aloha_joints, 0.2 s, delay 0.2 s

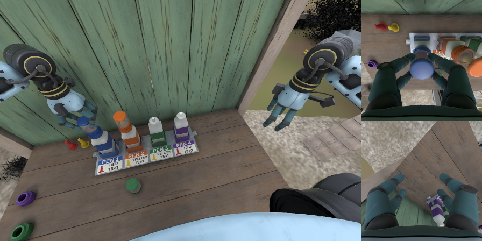R joints -35 79 50 123 -90 107 69, 345 -410 240, 0 1 -100, -73 68 0, 67, tips 19 -42 131, 19 42 131, -19 42 131, -19 -42 131. L joints 93 53 -86 100 -87 96 -43, 486 238 231, 0 0 -100, 0 -100 0, 22, tips 19 19 130, 19 -19 130, -19 -19 130, -19 20 130. Torso joints 701. Base. Camera 126 -19 614, 60 -15 -79, -24 -97 0
[1.625, 0.930, -1.508, 1.740, -1.518, 1.670, -0.757, 0.20, 0.019, 0.019, 0.130, 0.019, -0.019, 0.130, -0.019, -0.019, 0.130, -0.019, 0.020, 0.130, -0.609, 1.373, 0.871, 2.146, -1.569, 1.864, 1.196, 0.60, 0.019, -0.042, 0.131, 0.019, 0.042, 0.131, -0.019, 0.042, 0.131, -0.019, -0.042, 0.131, 0.701, 0.000, 0.000, 0.000]

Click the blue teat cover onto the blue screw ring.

[1.578, 0.933, -1.529, 1.739, -1.555, 1.616, -0.764, 0.07, 0.018, 0.007, 0.125, 0.020, 0.001, 0.122, -0.018, 0.001, 0.122, -0.018, -0.002, 0.121, -0.610, 1.387, 0.864, 2.138, -1.565, 1.855, 1.198, 0.61, 0.019, -0.042, 0.131, 0.019, 0.042, 0.131, -0.019, 0.042, 0.131, -0.019, -0.042, 0.131, 0.700, 0.000, 0.000, 0.000]
